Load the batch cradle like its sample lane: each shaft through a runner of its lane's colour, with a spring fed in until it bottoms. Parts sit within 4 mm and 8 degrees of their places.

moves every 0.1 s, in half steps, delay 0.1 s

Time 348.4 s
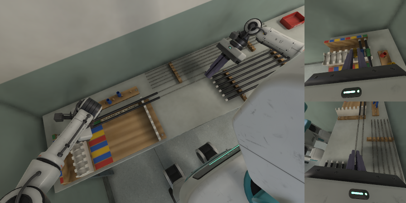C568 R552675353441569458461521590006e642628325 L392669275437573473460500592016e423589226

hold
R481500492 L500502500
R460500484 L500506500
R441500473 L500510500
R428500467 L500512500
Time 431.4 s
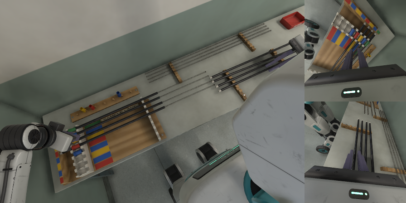C568 R631683364426564477460487591017e660615311 L406651276492598518407486534019e420594190

R499518502
R501510503
hold
hold
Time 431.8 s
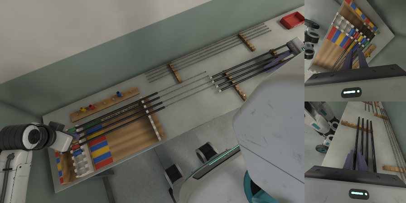C568 R631686364427564477460487591017e659617312 L406651276492598518407486534019e420594190

hold
R500500500500500500494
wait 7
R500500500500500500496
hold
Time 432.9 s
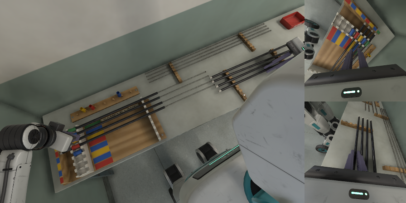C568 R631686364427564477460487591011e659617312 L406651276492598518407486534019e420594190

hold
hold
R500488500
R500466500
R497444498
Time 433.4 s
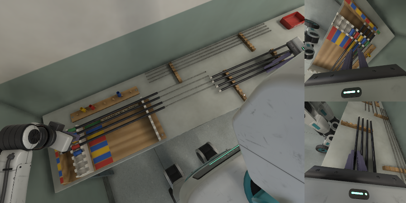C568 R631684364427564477460487591011e660615311 L407651276492598518407486534019e420594190

R491428496
R468432486497500501500
R434454469496500499500
R407476456494500498500
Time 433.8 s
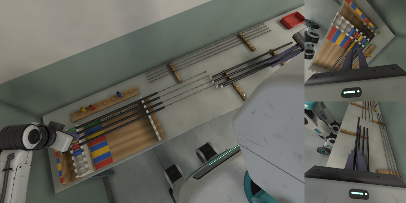C568 R625670362427565477460488591011e666604305 L407651276492598518407486534019e420594190

R393492449491500499500
R389500446491500499500
R388502445493500500500
R386502447493500500500
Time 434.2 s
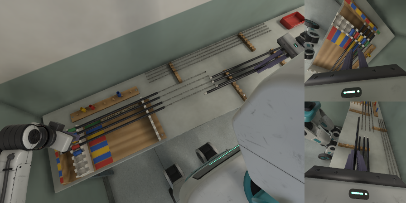C568 R602668351429565473460494591011e668598300 L407651276492598518407486534019e420594190

R386502447494500498500
R386500447494500498500
R386500447496502499500
R385500446497502501500
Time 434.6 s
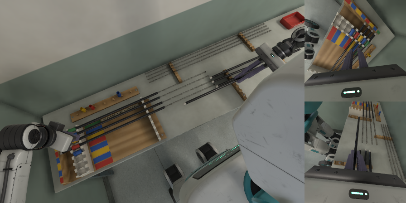C568 R577669339430565470460499592011e667601303 L406651276492598518407486534019e420594190

R386498444497502501500
R388498445
R388498445500504500500
R388498445e457556548
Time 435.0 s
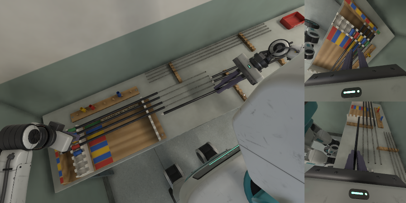C568 R552669326430565471461500592011e662612310 L406651276492598518407486534019e420594190

R388496445502504501500
R388496445
R389498444500502500500
R389498444500504500500
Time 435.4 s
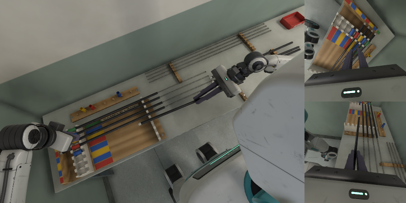C568 R527668314430566473464500593011e646625323 L407651276492598518407486534019e420594190

R388498445500504500500
R388500445501504498500e372544545
R390502445
R400500449501504498500
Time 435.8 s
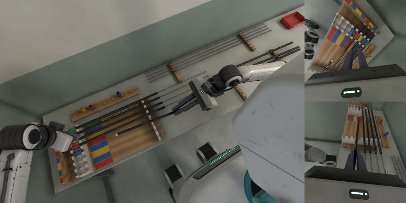C568 R502668301430567475466500594011e618636333 L407652276492598518407486534019e420594190

R413502457501504498500
R430504468501502498500
R446508477
R456512483
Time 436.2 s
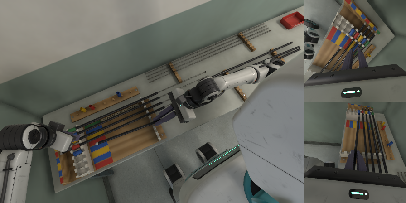C568 R484668292431568477468500595011e598640333 L406651276492598518407486534019e420594190

R461514486
R467514488
R475512491
R484508495
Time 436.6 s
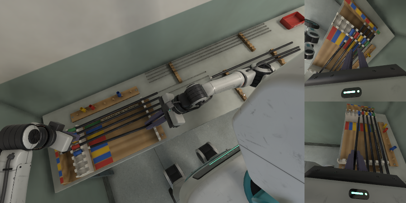C568 R476671289431568477468499595011e591642331 L406651276492598518407486534019e420594190

R492502497
hold
hold
hold
hold
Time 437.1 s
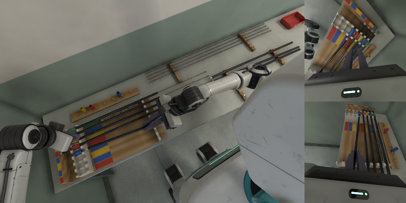C568 R474672288430568477468499595011e590643331 L406651276492598518407486534019e420594190

R497500501
R494500498499502497500
R489500495
R487500494500500500500
R485502497
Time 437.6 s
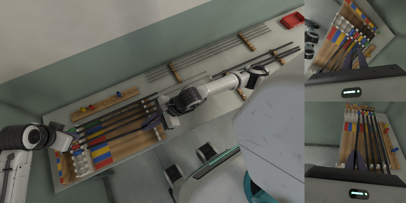C568 R472672288431569477469500595011e587643330 L406652276492598518407486534019e420594190

R483500496
R483500496
R484502499
R485504505501496503500
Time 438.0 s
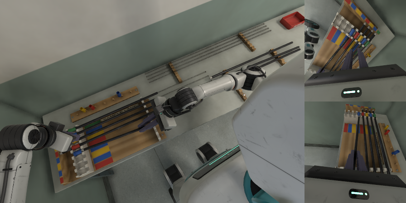C568 R469672287431569477468500595011e583643329 L406651276492598518407486534019e420594190

R487506513498494506500
R490510519498492506500
R490510519498492506500
R487508513498494503500
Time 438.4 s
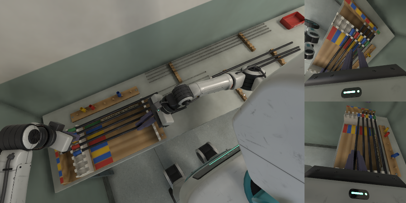C568 R466674290430565472462500593011e584643330 L407651276492598518407486534019e420594190

R485508505499496502500
R482502495
R476498489
R470496487
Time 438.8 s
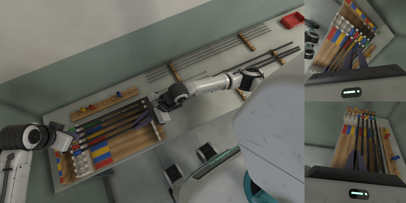C568 R462675290430565470460500592011e581643328 L407651276492598518407486534019e420594190

R467496485
R463500483
R463504483
R465506484
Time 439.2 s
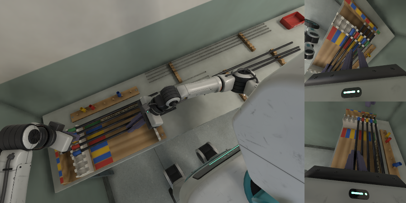C568 R454675286430565470460500592011e572643326 L406651276492598518407486534019e420594190

R468508486
R473506490
R478502490
R482498491
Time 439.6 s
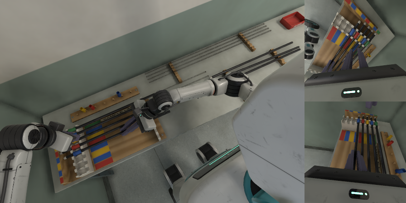C568 R447676284430565470460500592011e567643323 L406651276492598518407486534019e420594190

R487498494
R492500497
hold
hold
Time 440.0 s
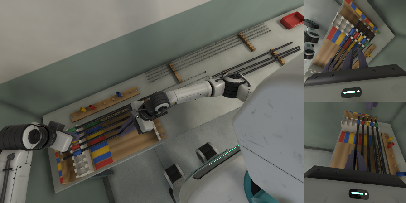C568 R446676283430565470460500592011e565643322 L407651276492598518407486535019e420594190

hold
hold
R498500499500500500510 L500500500500500500509
R498500499500500500506
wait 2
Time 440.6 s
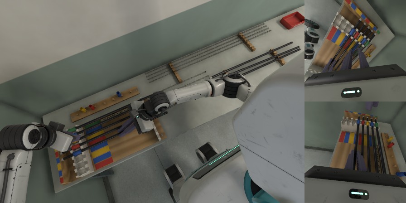C568 R446676283430565470460500592019e565642322 L407651276492598518407486534028e420594190

hold
hold
R503488502 L497502505503498499500
R508468505 L494508513507496497500
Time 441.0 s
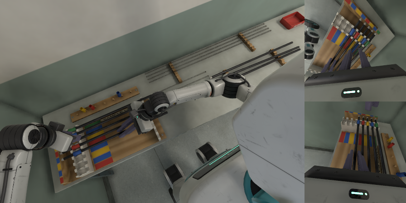C568 R446676283430565470460500592017e565642322 L406651276492598518407486534028e420594190

R522454517e517474525 L490516527513492494500
R543454533504500501500 L485522541520486492500
R563468553509500504500 L478528555528480490500
R582488573512500503500 L471536570535476487500
